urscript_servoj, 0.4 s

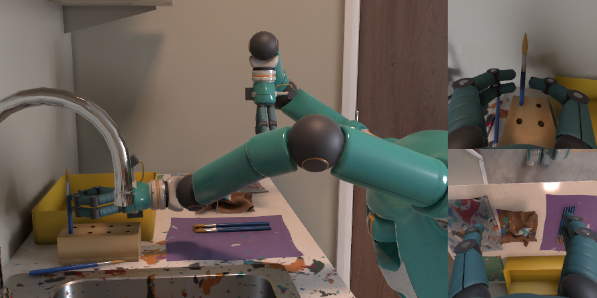R joints 142 80 -62 110 128 -115 -17, 387 -209 176, -1 0 -100, 0 100 0, 126, tips 0 -75 146, 12 74 147, -12 74 147. L joints 143 45 -123 83 -164 58 33, 816 110 120, 100 7 -2, 7 -100 0, 19, tips 0 18 129, 12 -18 131, -12 -17 131. Torso joints 331. Base. Camera 637 1159 412, -11 -98 -18, -99 11 -1
servoj([2.4846, 1.4005, -1.0908, 1.9175, 2.2351, -2.0039, -0.2981]) # right
rq_move(0) # right
set_thumb([0.000, -0.075, 0.146]) # right
set_index([0.012, 0.074, 0.147]) # right
set_middle([-0.012, 0.074, 0.147]) # right
servoj([2.5041, 0.7827, -2.1424, 1.4434, -2.8587, 1.0162, 0.5798]) # left
rq_move(217) # left
set_thumb([0.000, 0.018, 0.129]) # left
set_index([0.012, -0.018, 0.131]) # left
set_middle([-0.012, -0.017, 0.131]) # left
set_torso([0.331])
set_base([0.000, 0.000, 0.0000])

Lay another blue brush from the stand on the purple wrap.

servoj([2.4857, 1.4005, -1.0903, 1.9169, 2.2359, -2.0046, -0.2978]) # right
servoj([2.4822, 0.7607, -2.1333, 1.3679, -2.8551, 0.9695, 0.5656]) # left
set_middle([-0.012, -0.018, 0.130]) # left
